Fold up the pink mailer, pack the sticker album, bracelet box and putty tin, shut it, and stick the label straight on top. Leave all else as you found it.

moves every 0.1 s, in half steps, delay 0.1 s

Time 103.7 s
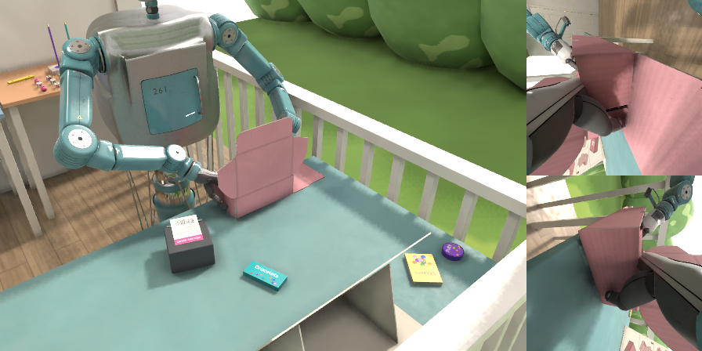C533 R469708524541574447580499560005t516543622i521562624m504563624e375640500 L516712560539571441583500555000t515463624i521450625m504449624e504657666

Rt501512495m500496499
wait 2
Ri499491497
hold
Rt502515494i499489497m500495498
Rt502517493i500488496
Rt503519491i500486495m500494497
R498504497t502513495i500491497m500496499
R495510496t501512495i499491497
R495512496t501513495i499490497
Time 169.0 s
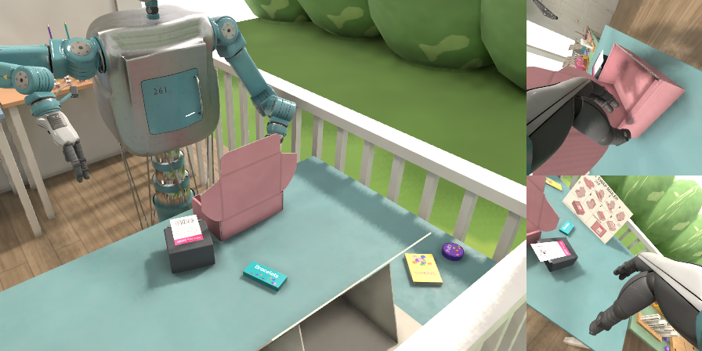C533 R382640478500600500561500421096t515491624i521603625m504603625e300591527 L502691539518594472575505565046t515484624i521423625m504423625e501668634

R475462489500520500500e494500510 L488468500536494535500
R475462489500518500500 L483464507525496523500
R475462489500518500500 L470446524514496508500e502494487
R475462489500520500500 L454422540507498500500e500498500
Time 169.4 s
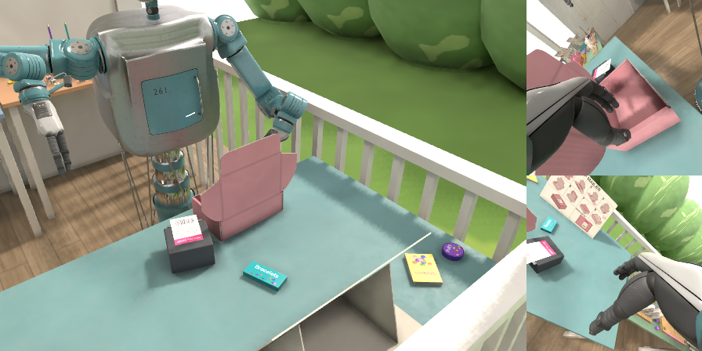C533 R376632475500600500549500413096t515491624i521603625m504603625e299590530 L498684541496600495572506570046t515484624i521423625m504423625e505664621

R475464489500520500500 L444408548505498497500e524484509
R475466489500520500500 L443406549504498495500e553462511
R481470490500516500500 L451420544504498495500e554458506
R485478495500512500500 L464442534503500498500e544462500
